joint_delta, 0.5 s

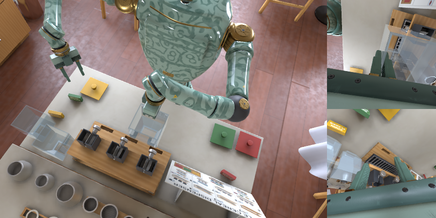R joints 50 94 -48 123 122 -73 -9, 391 -365 263, 23 34 -91, -83 56 0, 56. L joints 96 18 -72 98 144 -137 42, 446 46 350, -1 0 -100, 100 1 -1, 4. Torso joints 330. Base. Camera 790 166 1153, -42 -10 -90, -38 92 7

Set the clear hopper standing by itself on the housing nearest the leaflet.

R501501501500502499500500 L491472536259425463295496 B500500500
